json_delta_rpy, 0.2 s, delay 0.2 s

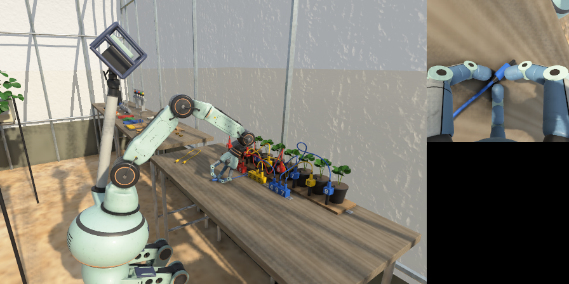R 382 -103 9, -55 17 -82, -13 95 29, 22, tips 0 -19 133, 17 9 133, -17 10 133. Base. Camera -234 -1079 561, 50 81 -30, 85 -52 -1

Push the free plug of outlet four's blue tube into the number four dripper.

{"arm": {"position": {"x": -0.1, "y": -0.3, "z": -1.1}, "rotation": {"roll": 0.1, "pitch": 0.2, "yaw": 0.3}, "grip": 0.05, "thumb": {"thumb_x": 0.0, "thumb_y": 3.0, "thumb_z": -0.1}, "index": {"index_x": -3.5, "index_y": -2.0, "index_z": 0.2}, "middle": {"middle_x": 2.8, "middle_y": -2.4, "middle_z": 0.1}}}
